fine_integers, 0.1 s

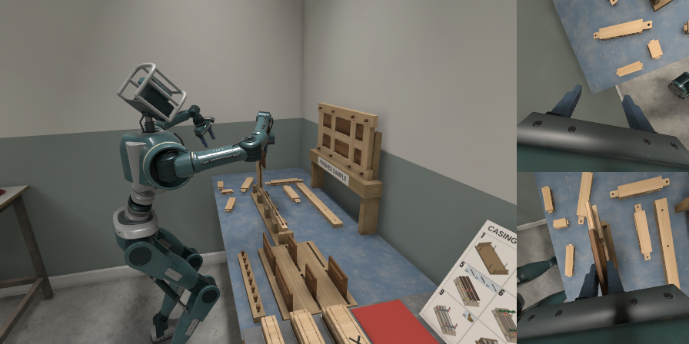R 550 -8 278, 9 30 -95, 97 -26 0, 16. L 406 400 290, 40 10 -91, -74 -54 -39, 74. Base. Camera -124 -1293 692, 43 84 -33, 89 -46 -3
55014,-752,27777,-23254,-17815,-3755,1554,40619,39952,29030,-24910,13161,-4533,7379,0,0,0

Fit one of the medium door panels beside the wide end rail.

55015,-752,23277,-23251,-17814,-3752,0,40618,39951,29031,-24909,13160,-4532,7379,13,5,-1
